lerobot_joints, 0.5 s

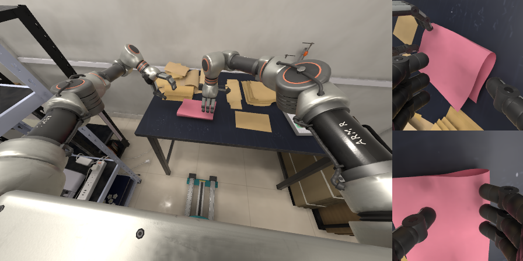R joints 94 -4 -118 37 -65 78 41, 679 12 833, 0 -1 -100, -100 8 0, 45, tips 0 -32 145, 23 31 147, 0 31 147, -23 31 147. L joints 80 29 -89 28 -43 96 101, 692 232 900, -21 -73 -65, -30 68 -67, 60, tips 0 40 145, 23 -38 147, 0 -38 147, -23 -37 146. Torso joints 598. Camera 124 10 1321, 61 8 -79, 13 -99 0
{"right_j1.pos": 94.2, "right_j2.pos": -3.8, "right_j3.pos": -118.0, "right_j4.pos": 36.7, "right_j5.pos": -64.5, "right_j6.pos": 77.6, "right_j7.pos": 40.9, "right_grip.pos": 36, "right_thumb_x.pos": 0.0, "right_thumb_y.pos": -32.5, "right_thumb_z.pos": 145.1, "right_index_x.pos": 23.0, "right_index_y.pos": 30.5, "right_index_z.pos": 146.7, "right_middle_x.pos": 0.0, "right_middle_y.pos": 30.7, "right_middle_z.pos": 146.7, "right_ring_x.pos": -23.0, "right_ring_y.pos": 30.5, "right_ring_z.pos": 146.7, "left_j1.pos": 80.3, "left_j2.pos": 28.8, "left_j3.pos": -89.2, "left_j4.pos": 28.5, "left_j5.pos": -43.4, "left_j6.pos": 96.0, "left_j7.pos": 100.9, "left_grip.pos": 47, "left_thumb_x.pos": 0.0, "left_thumb_y.pos": 40.0, "left_thumb_z.pos": 145.1, "left_index_x.pos": 23.0, "left_index_y.pos": -37.9, "left_index_z.pos": 146.5, "left_middle_x.pos": 0.0, "left_middle_y.pos": -37.5, "left_middle_z.pos": 146.6, "left_ring_x.pos": -23.0, "left_ring_y.pos": -37.4, "left_ring_z.pos": 146.5, "t1.pos": 597.7}

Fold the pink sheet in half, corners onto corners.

{"right_j1.pos": 91.5, "right_j2.pos": -4.0, "right_j3.pos": -118.4, "right_j4.pos": 36.9, "right_j5.pos": -65.4, "right_j6.pos": 74.9, "right_j7.pos": 41.4, "right_grip.pos": 37, "right_thumb_x.pos": 0.0, "right_thumb_y.pos": -32.9, "right_thumb_z.pos": 145.2, "right_index_x.pos": 23.0, "right_index_y.pos": 30.9, "right_index_z.pos": 146.8, "right_middle_x.pos": 0.0, "right_middle_y.pos": 31.3, "right_middle_z.pos": 147.0, "right_ring_x.pos": -23.0, "right_ring_y.pos": 30.9, "right_ring_z.pos": 146.8, "left_j1.pos": 83.1, "left_j2.pos": 28.5, "left_j3.pos": -90.9, "left_j4.pos": 31.0, "left_j5.pos": -48.8, "left_j6.pos": 95.5, "left_j7.pos": 88.4, "left_grip.pos": 47, "left_thumb_x.pos": 0.0, "left_thumb_y.pos": 39.5, "left_thumb_z.pos": 145.4, "left_index_x.pos": 23.0, "left_index_y.pos": -38.2, "left_index_z.pos": 146.5, "left_middle_x.pos": 0.0, "left_middle_y.pos": -37.7, "left_middle_z.pos": 146.6, "left_ring_x.pos": -23.0, "left_ring_y.pos": -37.6, "left_ring_z.pos": 146.5, "t1.pos": 597.7}
